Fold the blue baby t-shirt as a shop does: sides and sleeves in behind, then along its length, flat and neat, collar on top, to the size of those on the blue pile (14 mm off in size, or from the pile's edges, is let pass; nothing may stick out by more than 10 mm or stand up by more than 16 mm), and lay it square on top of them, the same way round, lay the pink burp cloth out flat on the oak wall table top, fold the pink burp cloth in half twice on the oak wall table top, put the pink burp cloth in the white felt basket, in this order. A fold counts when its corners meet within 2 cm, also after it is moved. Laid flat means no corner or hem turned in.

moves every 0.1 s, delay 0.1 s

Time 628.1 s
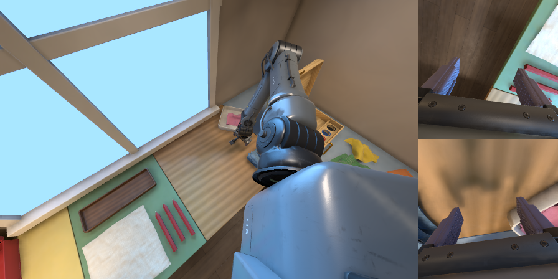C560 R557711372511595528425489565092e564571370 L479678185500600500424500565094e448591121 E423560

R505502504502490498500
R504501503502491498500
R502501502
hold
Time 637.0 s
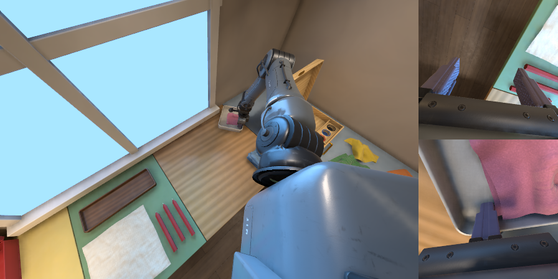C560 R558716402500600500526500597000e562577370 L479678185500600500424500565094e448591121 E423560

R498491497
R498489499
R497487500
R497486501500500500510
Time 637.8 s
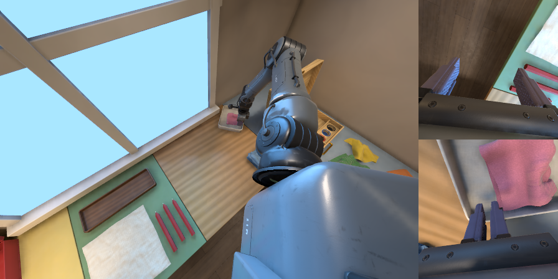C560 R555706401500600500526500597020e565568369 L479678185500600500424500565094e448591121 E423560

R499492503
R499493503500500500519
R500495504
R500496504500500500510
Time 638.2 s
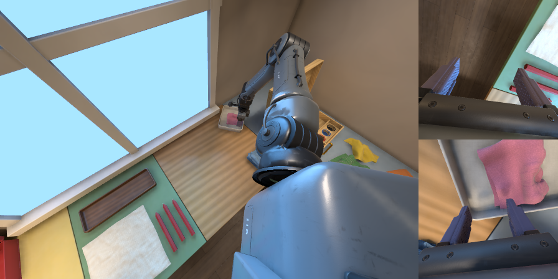C560 R555703403500600500526500597061e566565369 L479678185500600500424500565094e448591121 E423560

R500496503
R499497502
hold
R500500500
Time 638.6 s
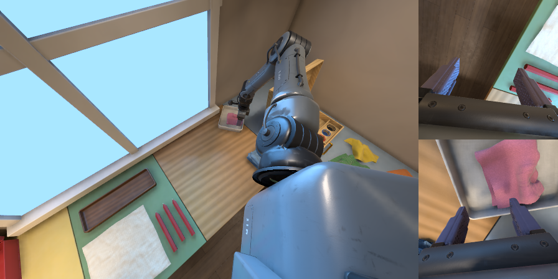C560 R555701404500600500526500597070e567565369 L479678185500600500424500565094e448591121 E423560

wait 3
R501500504
R502500509
R502500512
R503500515
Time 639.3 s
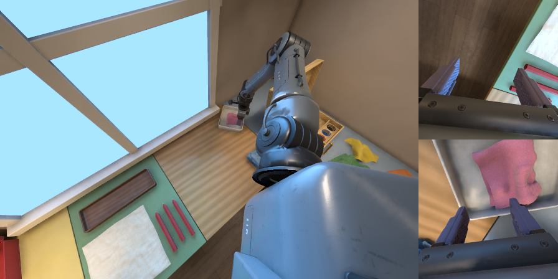C560 R555701406500600500526500597070e566565369 L479678185500600500424500565094e448591121 E423560

R503500517
R503500518
R503500519
R504500519
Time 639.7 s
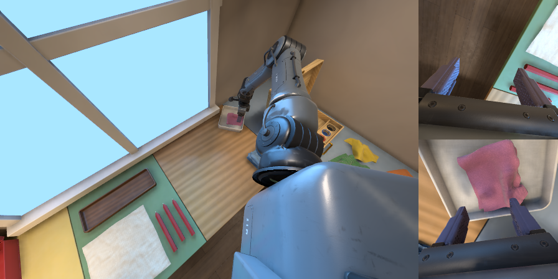C560 R557702414500600500526500597070e564569370 L479678185500600500424500565094e448591121 E423560

R504500518
R503500518
R503500517
R503500515
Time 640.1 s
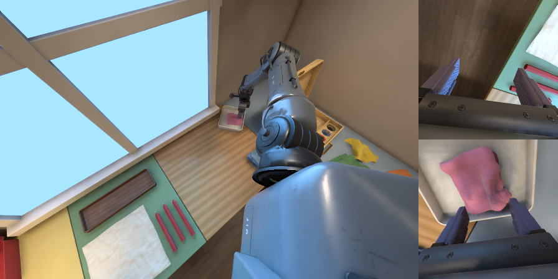C560 R558702421500600500526500597070e562573370 L479678185500600500424500565094e448591121 E423560

R503500513
R502500510
R501499505
R500500502
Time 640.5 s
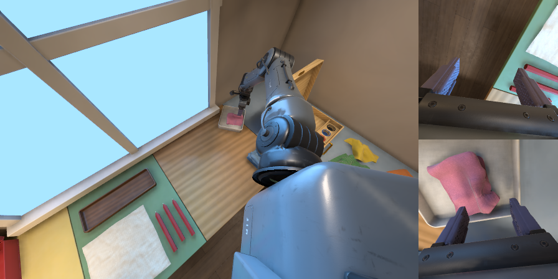C560 R559702427500600500526500597070e561577370 L479678185500600500424500565094e448591121 E423560

hold
hold
R499500500500504500500
R499500501500509500497
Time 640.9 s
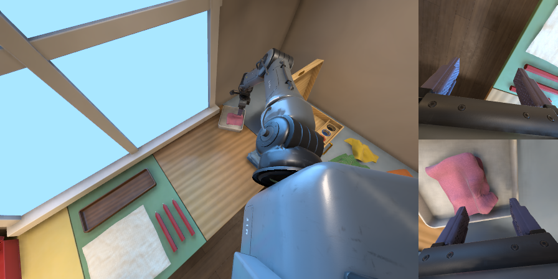C560 R559702427500600500527500596070e560577370 L479678185500600500424500565094e448591121 E423560

R499501502500511500500
R499501502500512500500
R499501502500513500500
R500501502500513500500
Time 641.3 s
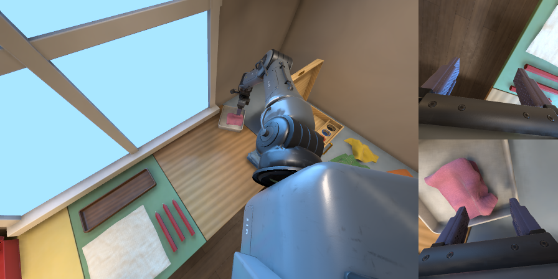C560 R559702428500600500543500590069e560579370 L479678185500600500424500565094e448591121 E423560

R499501502500514500500
R499501502500515500496
R499501503500516500500
R499501503500516500500
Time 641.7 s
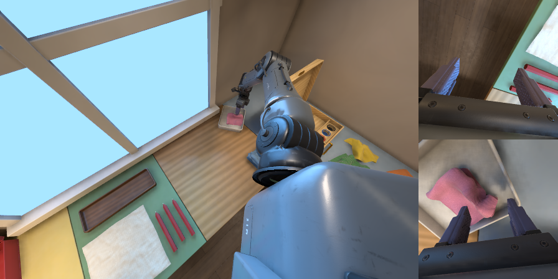C560 R559702429500600500560500580063e559580370 L479678185500600500424500565094e448591121 E423560

R499501502500516500500
R499501502500517500496
R499501503500517500500
R498501503500517500500
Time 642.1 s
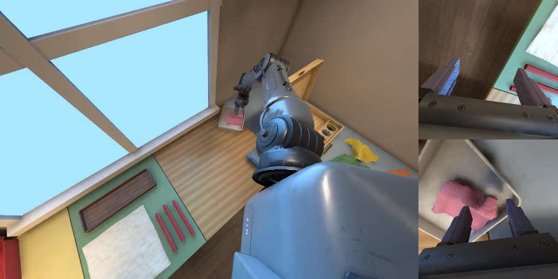C560 R558703430500600500578500562059e559581370 L479678185500600500424500565094e448591121 E423560

R498501503500517500500
R499501503500517500497
R500501502500517499500
R499501502500517500500
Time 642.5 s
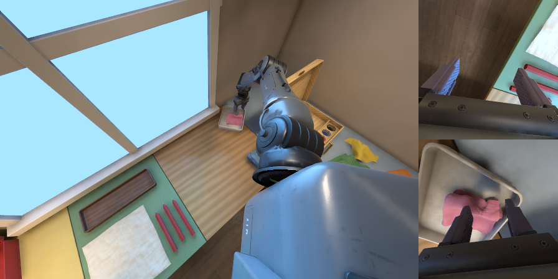C560 R557703431500600500592500539056e558583370 L479678185500600500424500565094e448591121 E423560

R498502502501516500500
R499502503500516500497
R498501503500516500500
R499500502500515500500
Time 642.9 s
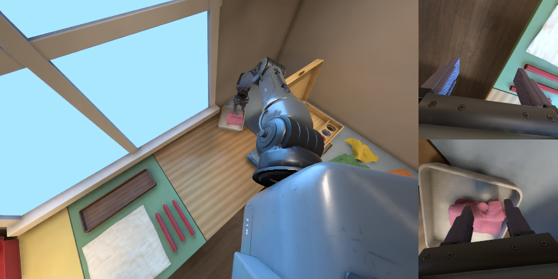C560 R557704432500600500599500515053e557586370 L479678185500600500424500565094e448591121 E423560

R499501502500514500500
R499501502500514500500
R499501502500513500500
R499501502500512500497
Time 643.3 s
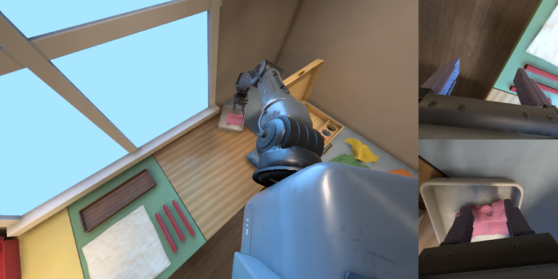C560 R556704433500600500600500492053e556587369 L479678185500600500424500565094e448591121 E423560

R499501502500511500500
R499500502500509500500
R500500500500505500500
R500500500
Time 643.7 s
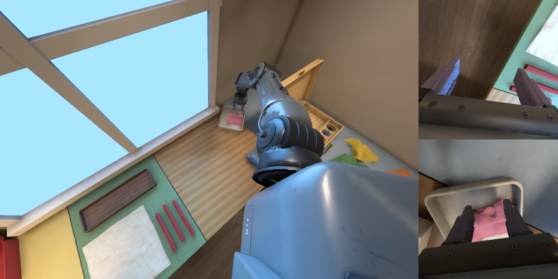C560 R556704434500600500597500474050e555589369 L479678185500600500424500565094e448591121 E423560

hold
hold
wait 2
R500502499
R499503497
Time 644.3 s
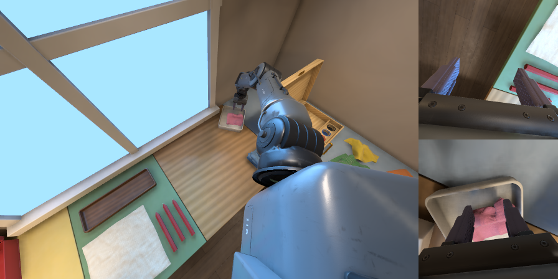C560 R556704434500600500597500474050e555589369 L479678185500600500424500565094e448591121 E423560

R499504495
R499505495
R499506495
R498507495
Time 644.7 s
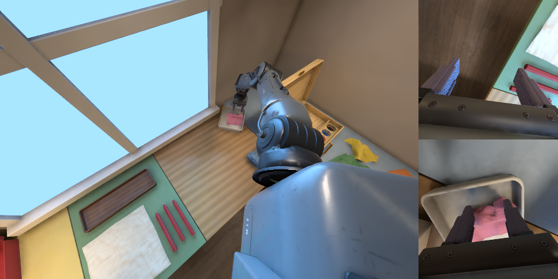C560 R556706433500600500597500474050e556589369 L479678185500600500424500565094e448591121 E423560

R498507495
R499508495
R499508495
R499508496
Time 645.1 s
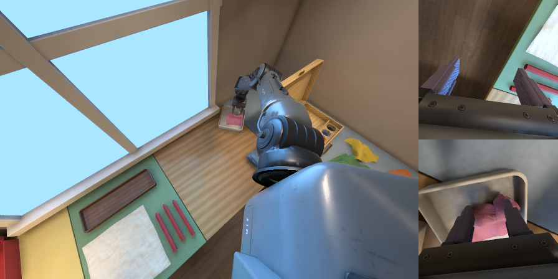C560 R555709430500600500597500474050e556590369 L479678185500600500424500565094e448591121 E423560

R499508497
R499508497
R499508497
R499508497
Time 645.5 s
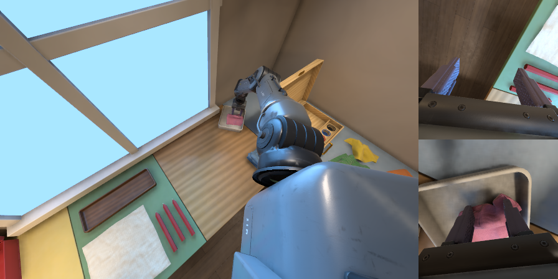C560 R555713429500600500597500474050e555593368 L479678185500600500424500565094e448591121 E423560

R500506498
R500505499
R499504499
R499503498500500500497
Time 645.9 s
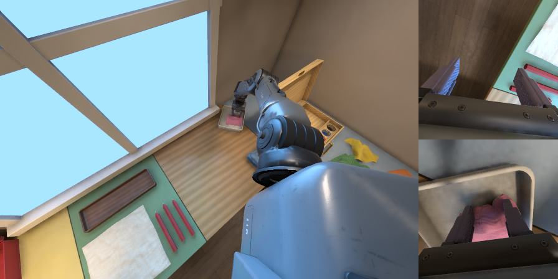C560 R555715428500600500597500474051e555595367 L479678185500600500424500565094e448591121 E423560

R499503498500500500509
hold
hold
R499502498500500501510
